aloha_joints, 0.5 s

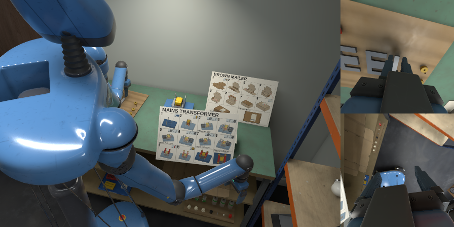R joints 3 27 81 0 -108 -3, 590 -242 906, 0 0 -100, 0 -100 0, 94. L joints 66 30 76 0 -107 -16, 292 700 909, 0 0 -100, 77 -64 0, 26. Torso joints 708. Base. Camera 34 -693 1936, 31 69 -65, 92 -38 4
[1.159, 0.526, 1.334, -0.001, -1.861, -0.285, 0.27, 0.051, 0.471, 1.417, 0.000, -1.888, -0.051, 1.00, 0.708, 0.000, 0.000, 0.000]

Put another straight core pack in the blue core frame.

[1.158, 0.511, 1.272, -0.001, -1.784, -0.285, 0.27, 0.051, 0.471, 1.417, 0.000, -1.888, -0.051, 1.00, 0.708, 0.000, 0.000, 0.000]
